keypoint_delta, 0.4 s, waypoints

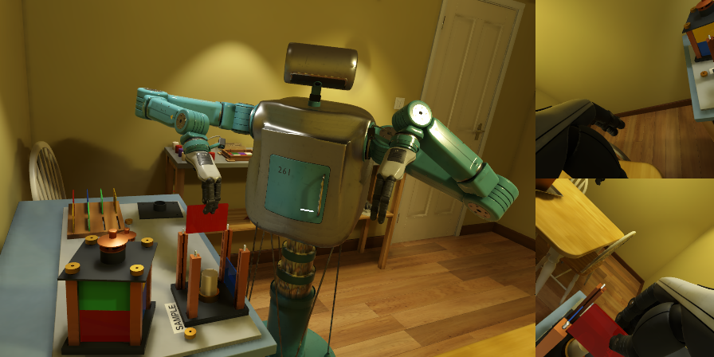R -106 360 878, 4 100 -7, 45 -8 -89, 0, tips 15 40 124, 23 53 125, 7 52 125. L 288 284 800, 0 100 0, 42 0 91, 96, tips 15 12 123, 21 -106 124, 4 -106 125. Base. Camera 1384, 3 29 96, 99 -11 0

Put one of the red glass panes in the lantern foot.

R500506500t502516493i499493497m499491495 L500500500 B500500500
